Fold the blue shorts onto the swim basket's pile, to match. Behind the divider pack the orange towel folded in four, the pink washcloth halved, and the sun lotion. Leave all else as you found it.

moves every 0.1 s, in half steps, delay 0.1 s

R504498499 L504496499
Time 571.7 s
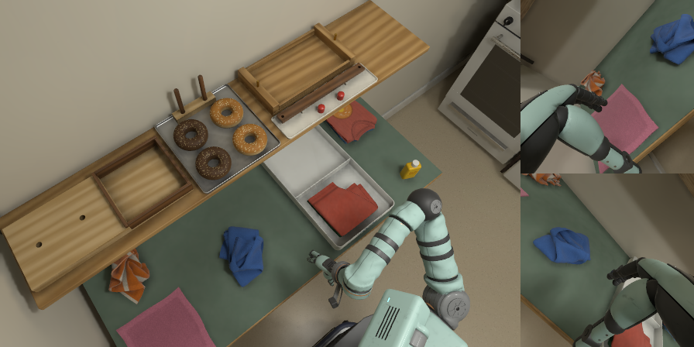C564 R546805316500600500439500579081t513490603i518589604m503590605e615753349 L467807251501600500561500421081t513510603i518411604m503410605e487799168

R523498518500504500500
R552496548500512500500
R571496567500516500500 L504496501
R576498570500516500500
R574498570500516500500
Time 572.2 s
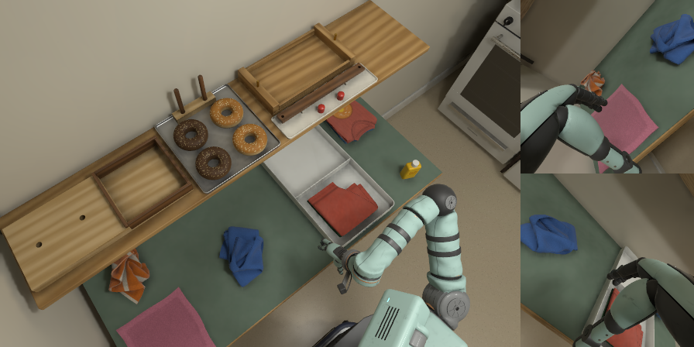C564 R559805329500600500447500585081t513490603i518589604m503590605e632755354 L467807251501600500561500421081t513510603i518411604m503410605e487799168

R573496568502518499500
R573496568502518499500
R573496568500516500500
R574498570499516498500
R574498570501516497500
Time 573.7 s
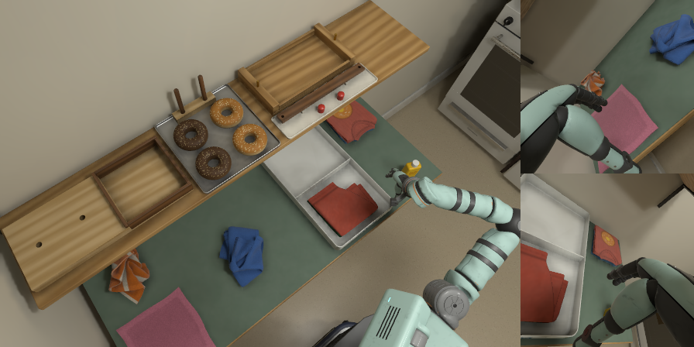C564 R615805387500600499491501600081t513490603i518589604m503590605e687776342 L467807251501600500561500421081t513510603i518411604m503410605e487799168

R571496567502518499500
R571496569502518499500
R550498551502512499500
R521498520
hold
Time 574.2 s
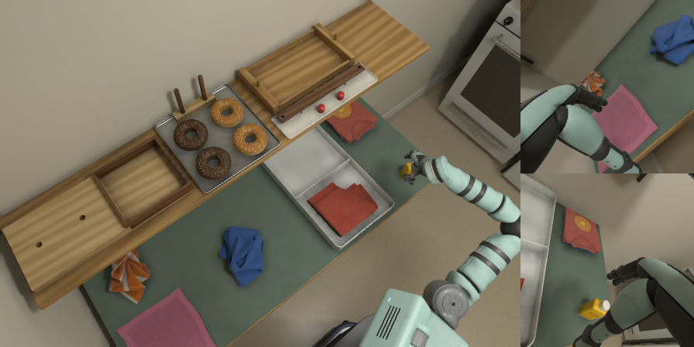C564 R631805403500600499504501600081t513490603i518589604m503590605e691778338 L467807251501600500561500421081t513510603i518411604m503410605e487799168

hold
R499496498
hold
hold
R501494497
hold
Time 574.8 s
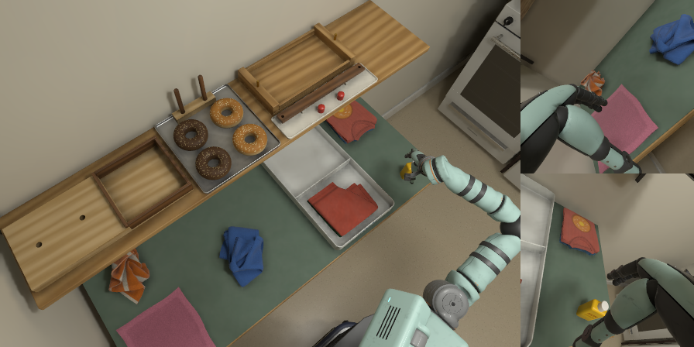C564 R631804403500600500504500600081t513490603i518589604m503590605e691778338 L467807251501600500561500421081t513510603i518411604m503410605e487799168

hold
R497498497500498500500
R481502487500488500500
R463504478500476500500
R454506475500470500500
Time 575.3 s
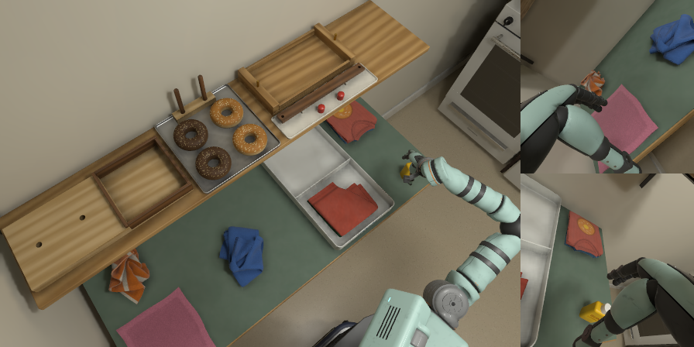C564 R627805401500600500495500600081t513490603i518589604m503590605e690777339 L467807251501600500561500421081t513510603i518411604m503410605e487799168

R451506474500470500500
R453506473501470502500
R454506475501470502500
R454508475500470500500
R454508475498470501500
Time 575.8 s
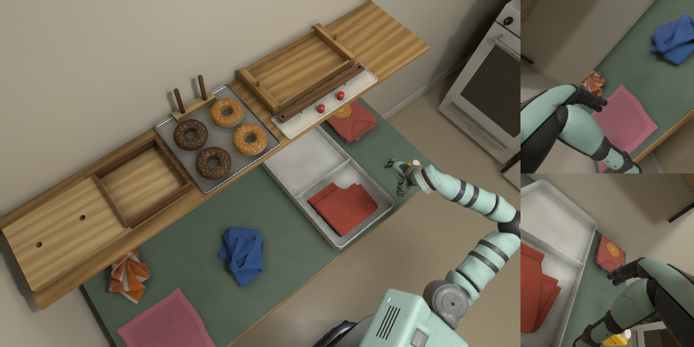C564 R615807395500600501469499595081t513490603i518589604m503590605e689777340 L467807251501600500561500421081t513510603i518411604m503410605e487799168

R454506475498470501500
R454506475501470502500
R454506475501470502500
R458506476500472500500
R476502485500482500500
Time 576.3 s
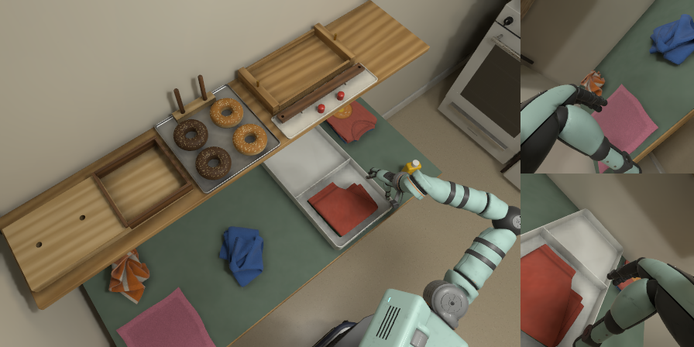C564 R600810387501600500441500581081t513490603i518589604m503590605e684776344 L467807251501600500561500421081t513510603i518411604m503410605e487799168

R492500494
R501498497
hold
hold
hold
L498508539500506500500t500497501i500502501m500501500
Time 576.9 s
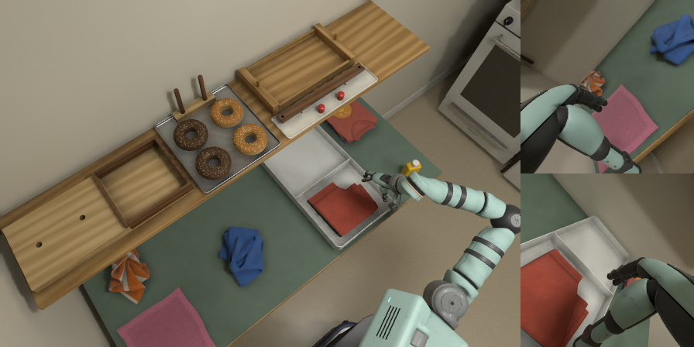C564 R599811387500600500439500579081t513490603i518589604m503590605e684776344 L467807251501600500561500421081t513510603i518411604m503410605e487799168

L495518580500514500500t500490503i500506502m500504501
L493520593501516502500t500498500i500501500m500501500
L493522593501516502500t500486502i500509502m500506500
L495522592503518501500t500502500i500500499m500501500
L494520590503518501500t500496501i499500500m500501500
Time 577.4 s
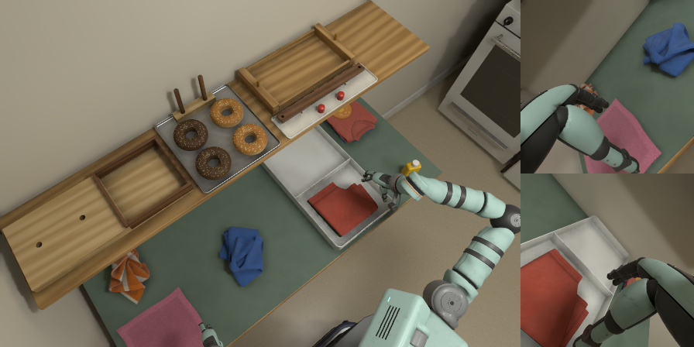C564 R599811387500600500439500579081t513490603i518589604m503590605e684776345 L465812270501600499552499415076t513504605i518417606m503413606e482785178

L494520590503516501500t500487500i500504500m500503500
L493520593503516501500t500500499i500498498
L493522595503516501500i501497498e505450604
L493522595503516501500t500508498i500494498m500503500
L495522592503518501500t500503499i500495498
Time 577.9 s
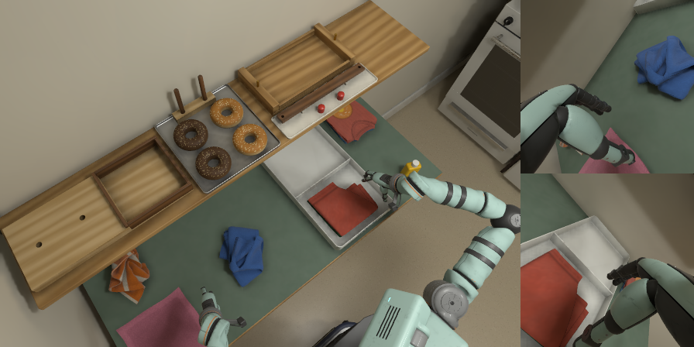C564 R599811387500600500439500579081t513490603i518589604m503590605e684776344 L462819298501600499537499407068t513500605i517422607m504418605e483762208

L494522590503518501500t500499500i500496498m500503500
L496518577503514501500i500496498
L497514562503510501500t500491501i500498500m500503500e495528569
L500512557503512501500t500499500i501494498m500502500e482556554
L503518547503510501500t500499500i501499499e468586538
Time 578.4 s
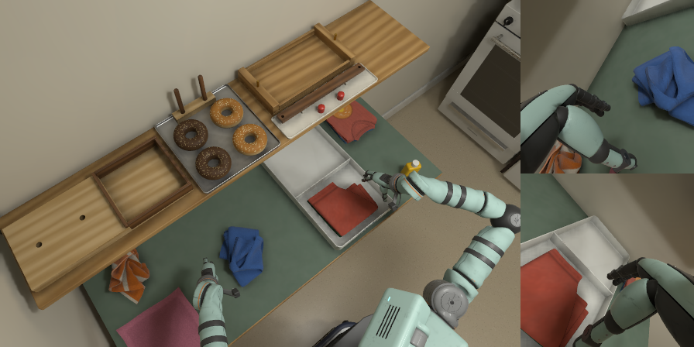C564 R600811387500600500439500579081t513490603i518589604m503590605e684776344 L460825320500600499524499403064t513498605i517420607m504422605e482769229

R499496498e495498504 L499514523t500497500i500501500m500502500e472580516
Lt501484500i500508502m500507500
L499496496t500501499i500501499m500500499
L503496497502500499500m500498500
Li500496498
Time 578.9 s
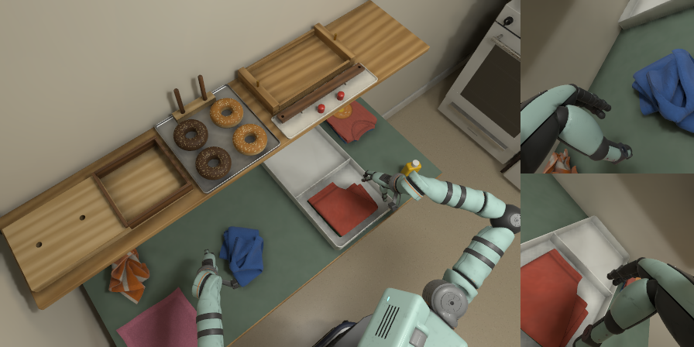C564 R599811387500600500439500579081t513490603i518589604m503590605e684776344 L459827325499600500521500402055t513491605i518423607m504425605e478778230

Lt500505500i500500499
hold
hold
L501494496
L503492495
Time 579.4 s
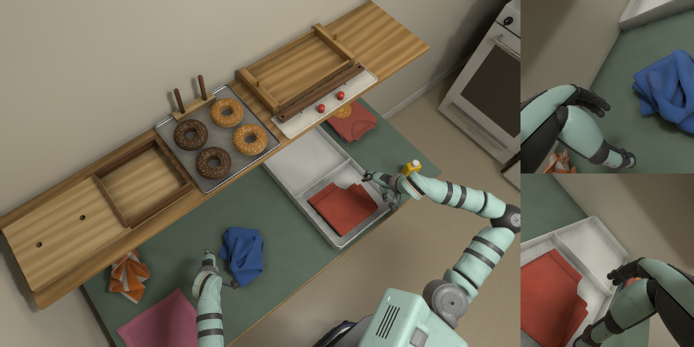C564 R599811387500600500439500579081t513490603i518589604m503590605e684776344 L459827325500600500521500402064t513499605i518422605m504422605e478778230

hold
hold
hold
L499494496
L498488494501500504500
L495478491502502506500
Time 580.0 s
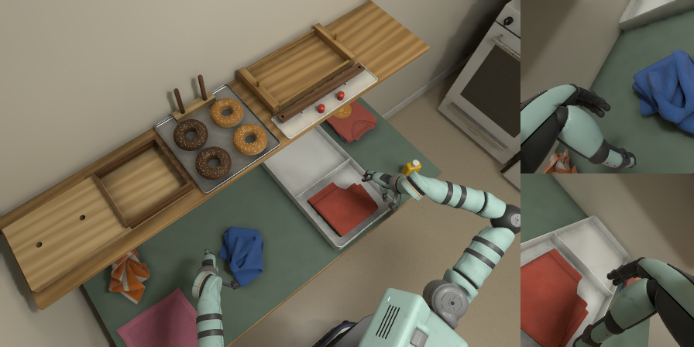C564 R599811387500600500439500579081t513490603i518589604m503590605e684776344 L459826324499600500521500402064t513499605i518422605m504422605e478778229

L489468485503502509500e504482488
L485458480504500513500e506472481
L481448475505500515500e508468479
L479444467505500515500e510466472
L476436459508498516500e510466461
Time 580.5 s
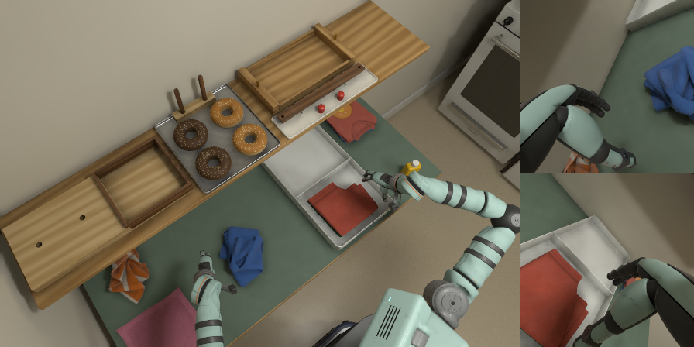C564 R600811387500600500439500579081t513490603i518589604m503590605e684775344 L455816320488599504520506402064t513499605i518422605m504422605e480770222

L474432454508498518500e512466454
L474434446508498518500e513470445
L475436439511498515500e514474441
L479442435512498511500e513484437
L483452436513498508500e510494436
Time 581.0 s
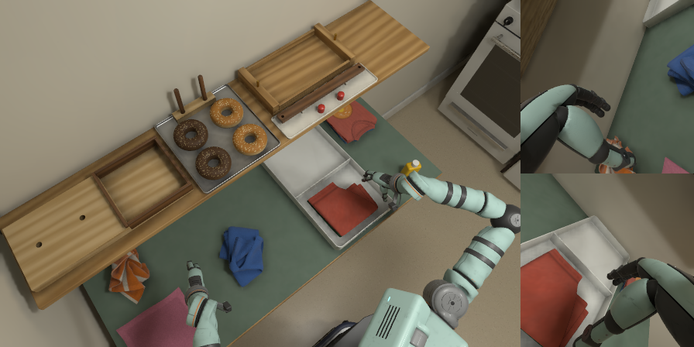C564 R599811387500600500439500579081t513490603i518589604m503590605e684776344 L448799306472595513519519404064t513499605i518422605m504422605e484763205

L489462441516500505500e508504436
L497474446518502503500e505516437
L506486454518504498500e500528443
L510496465520506496500e494540451
L503506472518506492500e486554463
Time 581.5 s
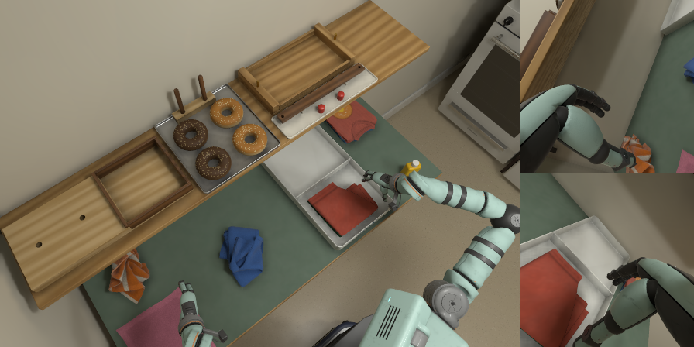C564 R599811387500600500439500579081t513490603i518589604m503590605e684776344 L446792292470591529517535408064t513499605i518422605m504422605e484770187

L484518478516502486500e476570472
L461538485515496480500e468584494
L446562501508492474500e459600522
L444586523501492470500e453608549
L463600554492496471500e456606578
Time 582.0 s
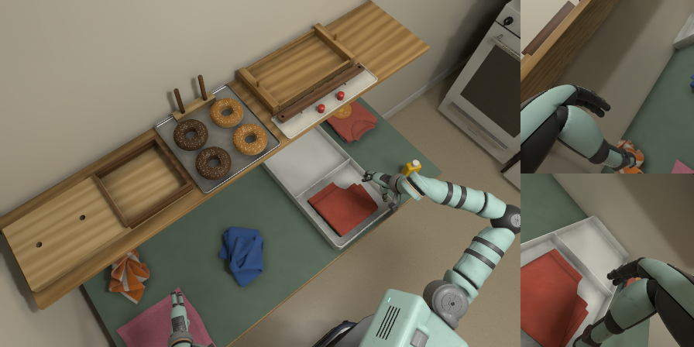C564 R599811387500600500439500579081t513490603i518589604m503590605e684776345 L438804290486590541526543414064t513499605i518422605m504422605e474796188

L493600582484502476500e463590605
L524590604479510482500e473568623
L548576613477514489500
L564560611475516496500
L570542603475516502500
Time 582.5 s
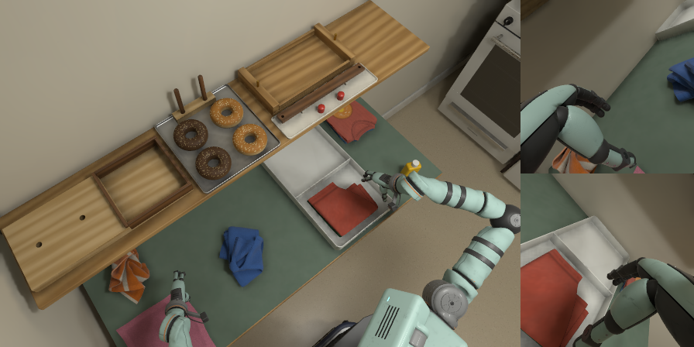C564 R599811387500600500439500579081t513490603i518589604m503590605e684776344 L442830316507597524526522406064t513499605i518422605m504422605e468812220

L570528591477516506500
L567516575480516509500e517490596
L557506559485514511500e517484577
L546500544489510510500e518486561
L533498529492506507500
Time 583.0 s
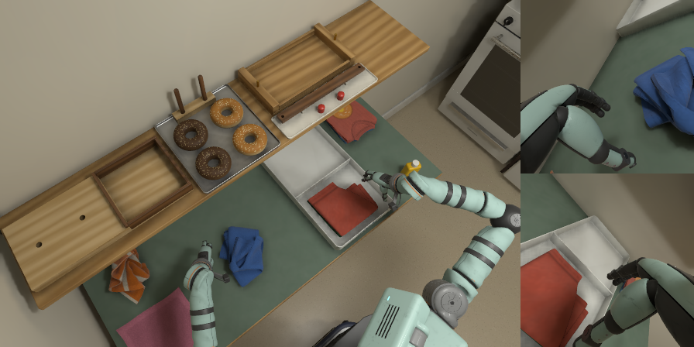C564 R599811387500600500439500579081t513490603i518589604m503590605e684776344 L457837336504600505511504401064t513499605i518422605m504422605e470811241

L520498515496504506500
L508498504
hold
hold
L503528503t500501500
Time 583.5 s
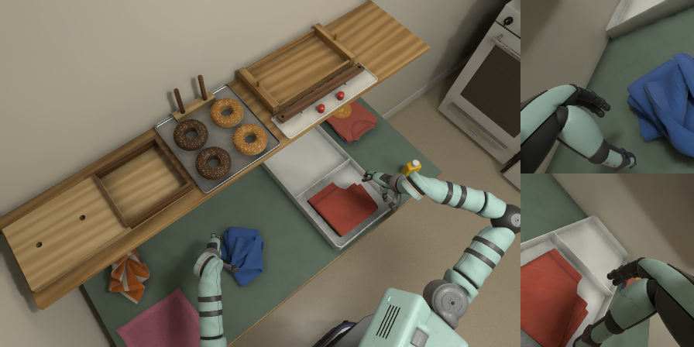C564 R599811387500600500439500579081t513490603i518589604m503590605e684775344 L462837341500600500508500400064t513499605i518422605m504422605e472809247

L505560509
L506572511
L506568511500500500500
L504550505
L503534501
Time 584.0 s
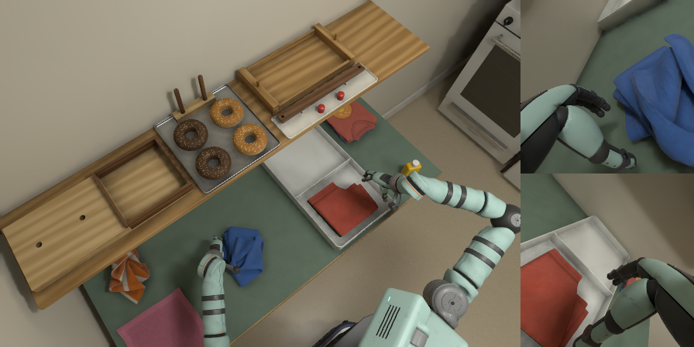C564 R599811387500600500439500579081t513490603i518589604m503590605e684775344 L463853344500600500508500400065t513500605i518422605m504422605e475818249

L501528497
L503526497
L501526497
L501524497
L501512497
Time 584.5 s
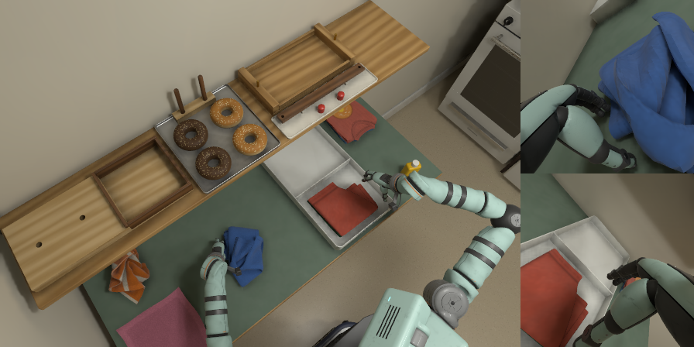C564 R599811387500600500439500579081t513490603i518589604m503590605e684775344 L463862344500600500508500400065t513500605i518422605m504422605e476822248

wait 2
L501498497i500499500
Lt500498500i500503500m500503500
Lt500492500i500508500m500508500
Lt500489500i500512500m500512500
Lt500489500i500512500m500512500
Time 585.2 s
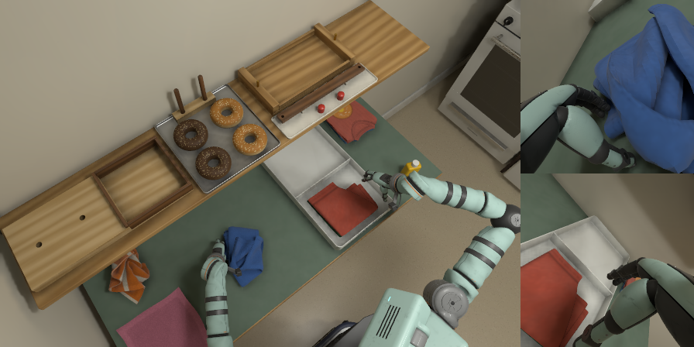C564 R600811387500600500439500579081t513490603i518589604m503590605e684775344 L463863344500600500508500400057t513496605i518426605m504427606e476823249

Lt500490500i500512500
Lt500491500i500505500m500506500
Lt500497500i500505500
Lt500497500i500504500
Lt500496499i500505499m500502499
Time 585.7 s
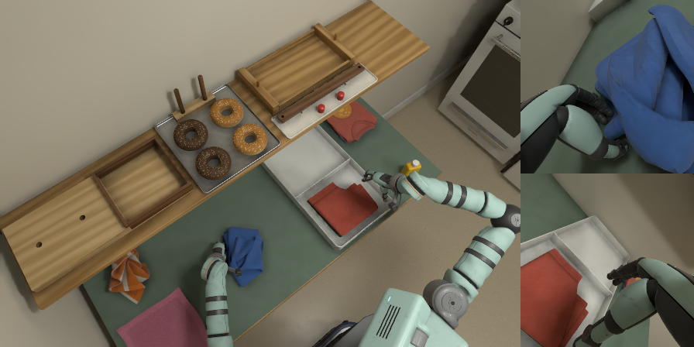C564 R600811387500600500439500579081t513490603i518589604m503590605e684775344 L463863344500600500508500400034t513484605i518436606m504439606e476822249

Lt501485496i500512497m500506498
Lt500496500i500506500m500503500
Lt500498501m500504501
Lt499501502i500501501m500503501
Lt500498500i500504500m500505500
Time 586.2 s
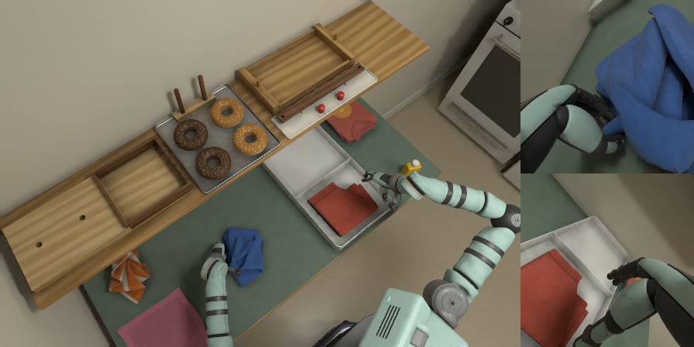C564 R600811387500600500439500579081t513490603i518589604m503590605e684775344 L463863344500600500508500400022t513477604i518443605m504443605e476823248

Lt500496500i500505500m500506500
Lt500495500m500505500
Li500506500m500505500
Lt500495500i500507500m500506500
Lt500495500i500507500m500505500
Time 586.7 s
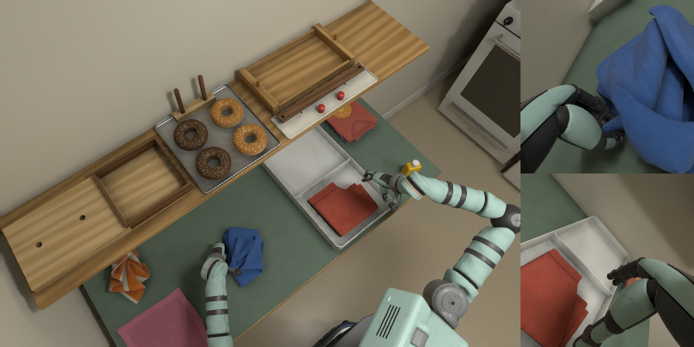C564 R600811387500600500439500579081t513490603i518589604m503590605e684775344 L463863344500600500508500400011t513472605i518446606m504452606e476822249

Lt500495500i500503499m500506500
Lt500495500m500506500
Lt500494500m500506500
Lt500494500m500506499
Lt500494499
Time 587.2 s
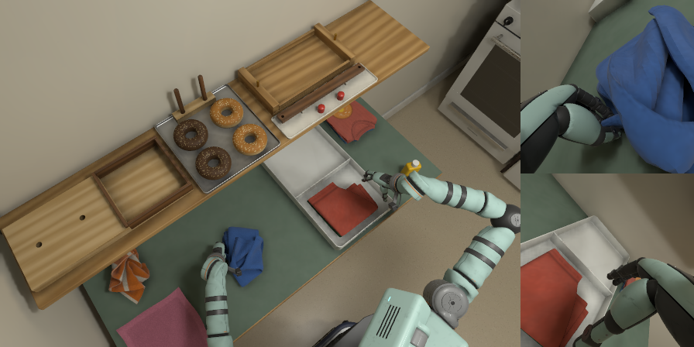C564 R600811387500600500439500579081t513490603i518589604m503590605e684775344 L463863344500600500508500400000t513466605i518447606m504459606e476822249

Lt500492499i500504499m500502499
Lt502482492i499513495m500506496
Lt504470483i499522490m501511493
Lt505463476i498527487m502515491
Lm502511493
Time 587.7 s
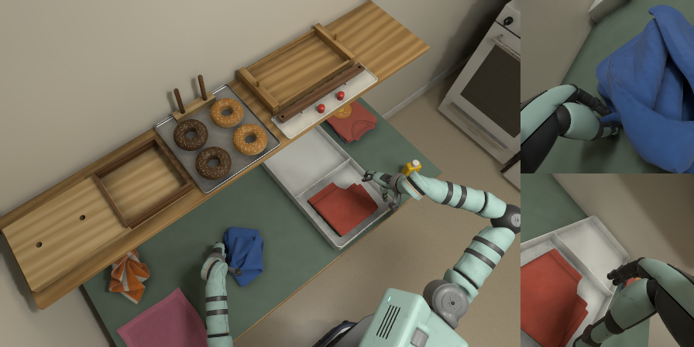C564 R600811387500600500439500579081t513490603i518589604m503590605e684775344 L463863344500600500508500400000t512461604i515449605m503464603e476822249

hold
Lm501506496
hold
Lt506468479m500502499
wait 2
L501488497
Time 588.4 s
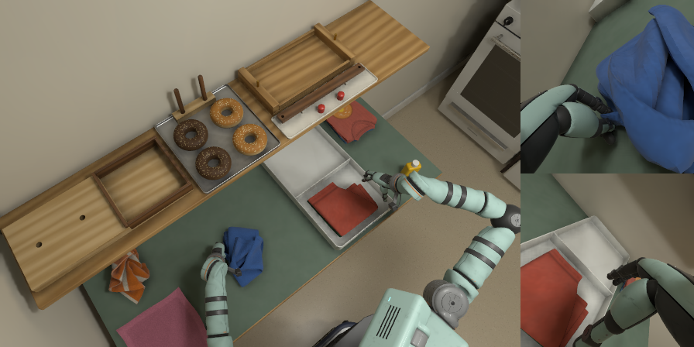C564 R599811387500600500439500579081t513490603i518589604m503590605e684775344 L463863344500600500508500400000t511455603i519449606m504471600e476822248

L499474496
L499466496
L501466496
L500466494
L498466494
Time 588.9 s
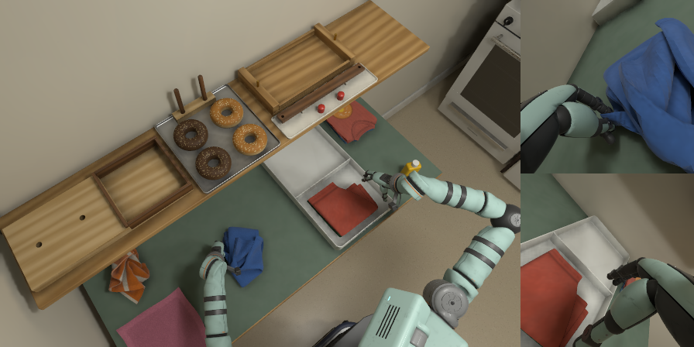C564 R600811387500600500439500579081t513490603i518589604m503590605e684775344 L463857344500600500508500400000t512455602i519449606m504470600e475819248

L503460491504500499500
L508452485508500499500
L509448482509500501500
L510446484509500501500
L510446484508500499500
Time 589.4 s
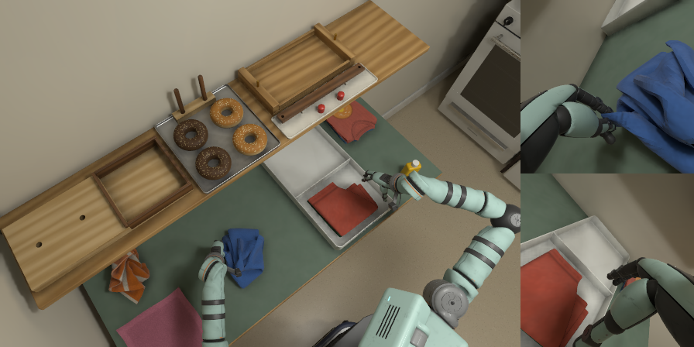C564 R599811387500600500439500579081t513490603i518589604m503590605e684775344 L464846342499600505508505400000t512455602i519449606m504470600e472816244

L511448484508500499500
L511448484508500499500
L510448484508500499500
L510448484509502501500
L510452484509502501500
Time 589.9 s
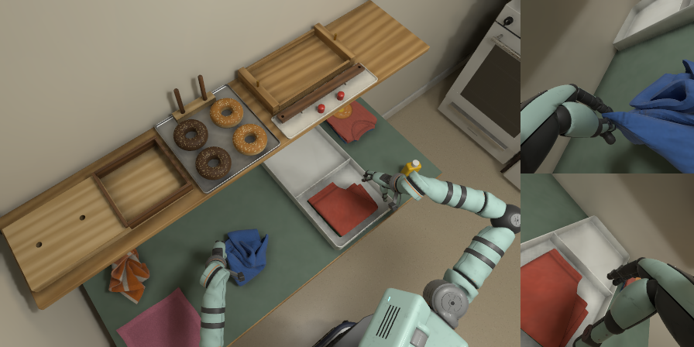C564 R599811387500600500439500579081t513490603i518589604m503590605e684775344 L467831338499599514508514401000t511455602i519449606m504470600e470810237

L507470489506500498500
L501488496
hold
L502498499
hold
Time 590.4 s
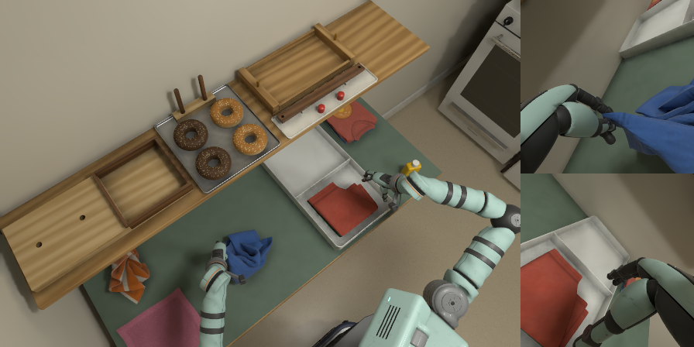C564 R599811387500600500439500579081t513490603i518589604m503590605e684775344 L468826336499599517508517402000t511455602i519449606m504470600e469809236

hold
hold
hold
L506472494504500501500
L514448491511500501500
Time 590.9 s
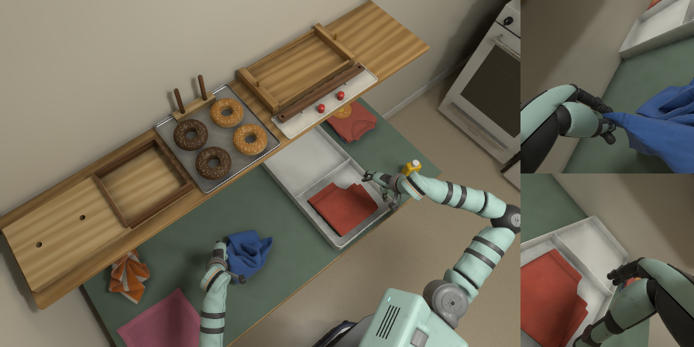C564 R599811387500600500439500579081t513490603i518589604m503590605e684775344 L469824336499598518508518402000t511455602i519449606m504470600e469808235

L517440488513500502500
L519440487511500501500
L520440489511500501500
L518440490513500500500
L518442490513500500500
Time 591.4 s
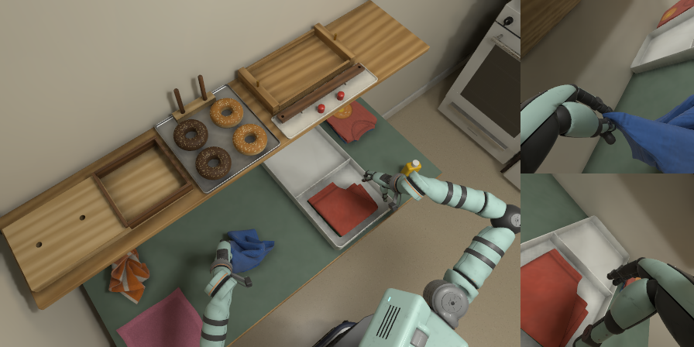C564 R599811387500600500439500579081t513490603i518589604m503590605e684775344 L473808334498596529508529405000t511455602i519449606m504470600e468803232

L518442490511500501500
L517440488511500501500
L518440490511500501500
L518442490513500500500
L517442488513500502500
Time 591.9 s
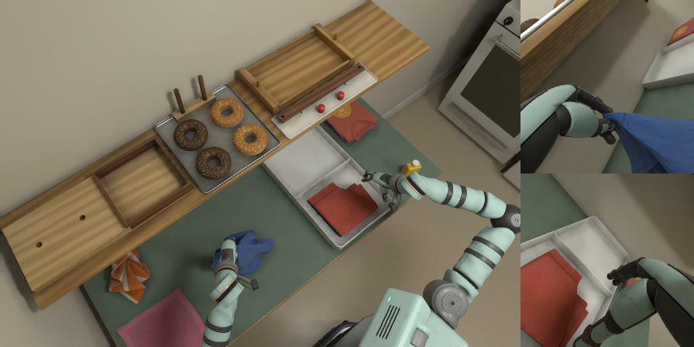C564 R599811387500600500439500579081t513490603i518589604m503590605e684775344 L478793333497592539507540408000t511455602i519449606m504470600e468797231

L515440489513500502500
L513438489515502499500
L511438490515502499500
L511438490515500501500
L514438491515500501500
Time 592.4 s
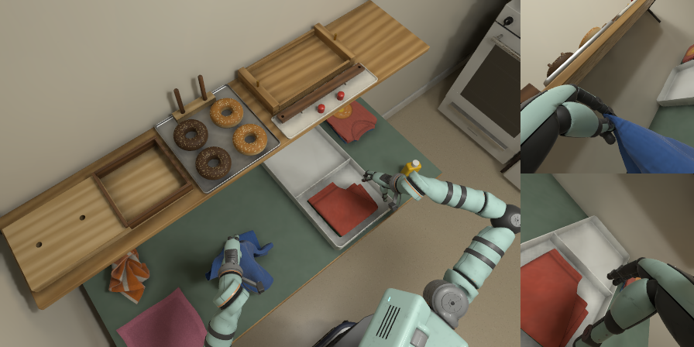C564 R599811387500600500439500579081t513490603i518589604m503590605e684775344 L482776331496586551506552415000t511454602i519449606m504470600e468793230

L513438489515500501500
L511438490517500501500
L511438490517500501500
L513438489515500499500
L513440489515500499500
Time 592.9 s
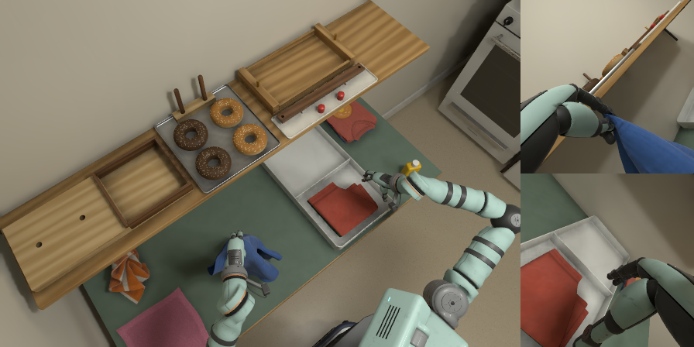C564 R599811387500600500439500579081t513490603i518589604m503590605e684775344 L485760329495577563506563423000t511454602i519449606m504470600e469788231

L512438492515500501500
L512442492515500501500
L508464493
hold
hold
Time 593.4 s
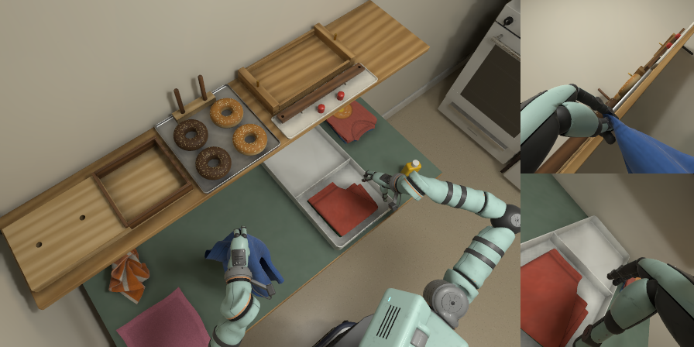C564 R600811387500600500439500579081t513490603i518589604m503590605e684775344 L487749328494571570505570429000t511454602i519449606m504470600e470785232

hold
L501496496
hold
hold
hold
